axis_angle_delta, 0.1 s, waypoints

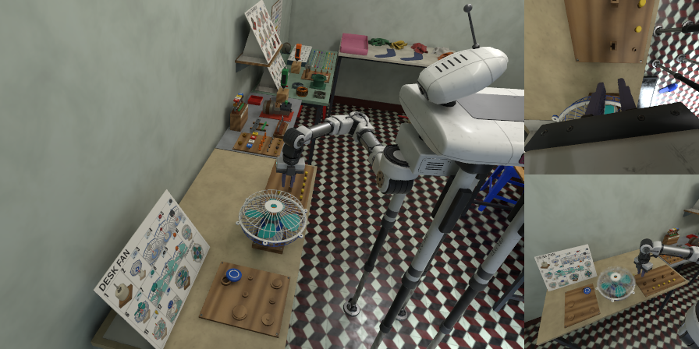R 604 -139 154, 1 -1 -100, -100 -4 -1, 23. Base. Camera 732 970 1044, -1 -79 -61, -100 -2 5

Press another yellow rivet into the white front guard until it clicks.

position: -2.5 -2.5 -2.1; rotation: -0.02 0.03 1.00 15.0
base: -0.1 0.0 0.0
